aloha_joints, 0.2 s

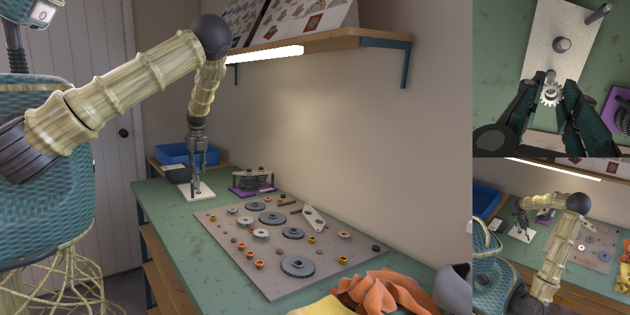R joints 122 6 57 107 -62 -56 -6, 600 163 129, -1 1 -100, 100 -3 -1, 27. Torso joints 643. Base. Camera 236 -998 499, 42 87 -26, 90 -43 0
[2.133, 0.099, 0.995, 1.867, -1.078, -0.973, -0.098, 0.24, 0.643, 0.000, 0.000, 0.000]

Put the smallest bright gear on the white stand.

[2.130, 0.098, 0.996, 1.867, -1.082, -0.974, -0.096, 0.00, 0.643, 0.000, 0.000, 0.000]
